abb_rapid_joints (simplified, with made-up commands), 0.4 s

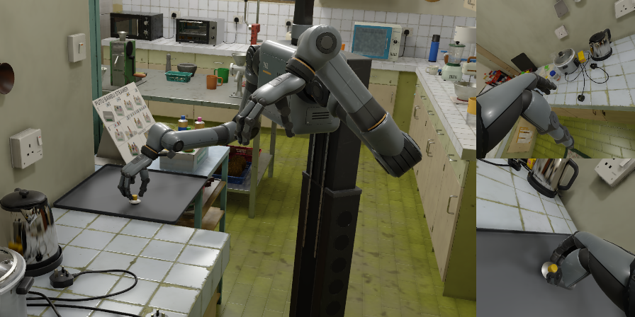R joints -5 24 -19 108 12 -58 14, 513 -231 41, 0 0 -100, 98 18 0, 23, tips 17 26 123, 25 65 125, 6 66 124, -13 40 67. L joints -13 63 55 131 81 -102 16, 382 471 457, 0 0 -100, -100 0 0, 96, tips 17 13 122, 29 -106 123, 6 -107 125, -18 -107 121. Torso joints 799. Base. Camera 879 1476 791, -38 -87 -33, -92 38 5
T_ROB_R: MoveAbsJ [-5.4,23.7,-18.9,107.9,11.8,-58.1,14.4], v10, fine, tool0;
T_ROB_R: g_MoveTo 23.3;
T_ROB_R: Set_thumb [16.7,26.1,123.3];
T_ROB_R: Set_index [25.2,65.5,124.9];
T_ROB_R: Set_middle [5.6,66.2,124.5];
T_ROB_R: Set_ring [-13.1,40.3,66.6];
T_ROB_L: MoveAbsJ [-13.5,63.2,55.2,130.9,81.1,-101.8,15.9], v10, fine, tool0;
T_ROB_L: g_MoveTo 96.0;
T_ROB_L: Set_thumb [16.9,12.6,122.0];
T_ROB_L: Set_index [29.1,-106.0,123.5];
T_ROB_L: Set_middle [5.6,-106.9,124.6];
T_ROB_L: Set_ring [-18.0,-107.0,121.0];
Set_torso [799.3];
Set_base [0.0,0.0,0.0];

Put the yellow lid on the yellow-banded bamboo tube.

T_ROB_R: MoveAbsJ [-5.5,23.5,-19.0,107.2,11.6,-57.2,14.3], v20, fine, tool0;
T_ROB_R: g_MoveTo 9.9;
T_ROB_R: Set_thumb [16.7,31.5,123.3];
T_ROB_R: Set_index [23.9,55.5,124.1];
T_ROB_R: Set_middle [5.6,57.9,124.6];
T_ROB_R: Set_ring [-13.3,40.4,66.1];
